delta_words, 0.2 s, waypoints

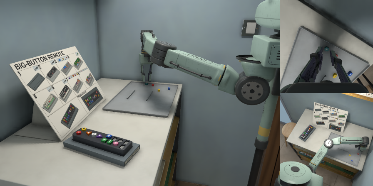R 40 370 1289, 0 100 0, 97 0 24, 23. Camera 419, 0 34 94, 100 0 0

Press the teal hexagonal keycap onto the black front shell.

R up 1 tipaway 0
